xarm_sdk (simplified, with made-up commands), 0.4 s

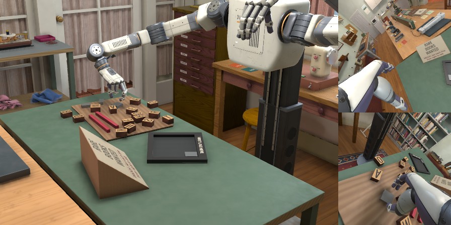R 452 -483 59, 0 0 -100, -34 94 0, 46, tips 15 16 124, 24 77 125, 7 77 125, -10 40 66, -21 39 59. L 478 347 500, 0 0 -100, -100 0 0, 96, tips 15 12 123, 21 -106 124, 4 -106 125, -13 -107 122, -28 -104 102. Base. Camera 1409 1172 744, -56 -74 -37, -80 60 1
right.set_servo_cartesian([451.7, -483.1, 59.2, 179.9, -0.1, -160.3])
right.set_gripper_position(409)
right.move_thumb(15.1, 16.3, 124.4)
right.move_index(23.8, 77.5, 125.1)
right.move_middle(6.6, 77.5, 125.0)
right.move_ring(-9.9, 39.9, 65.7)
right.move_little(-21.4, 38.8, 59.0)
left.set_servo_cartesian([477.8, 346.5, 499.9, 180.0, 0.0, -89.9])
left.set_gripper_position(850)
left.move_thumb(15.1, 12.0, 123.1)
left.move_index(21.1, -105.7, 124.2)
left.move_middle(4.0, -106.2, 125.3)
left.move_ring(-12.5, -106.9, 121.5)
left.move_little(-28.1, -104.4, 102.2)
base.move(0.0, 0.0, 0.0)

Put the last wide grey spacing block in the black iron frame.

right.set_servo_cartesian([451.6, -483.8, 54.1, 179.9, -0.1, -160.3])
right.move_thumb(15.3, 16.5, 124.4)
right.move_index(23.7, 77.8, 125.1)
right.move_middle(6.6, 77.5, 124.9)
right.move_ring(-9.9, 39.8, 65.7)
right.move_little(-21.2, 38.8, 59.1)
left.set_servo_cartesian([477.6, 346.5, 500.0, 180.0, 0.0, -89.9])
base.move(0.0, -0.2, 0.0)
